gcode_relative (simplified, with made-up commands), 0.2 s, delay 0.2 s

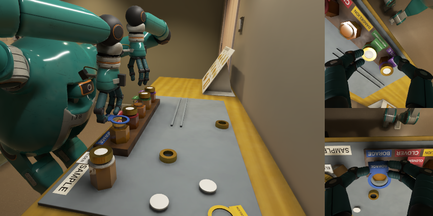R 374 -180 100, -8 0 -100, -14 99 1, 35, tips 0 -27 130, 12 25 131, -12 25 131. L 344 98 152, 0 1 -100, -78 62 0, 65, tips 0 42 145, 12 -40 146, -12 -40 146. Base. Camera 664 -628 330, -26 90 -36, 96 29 2

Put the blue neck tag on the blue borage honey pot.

T1 G91 G1 X-2.2 Y-0.6 Z-2.5 A-0.1 B-0.4 C0.0 S19.8
T2 G91 G1 X0.0 Y0.0 Z0.0 A0.0 B0.0 C0.0 S65.2
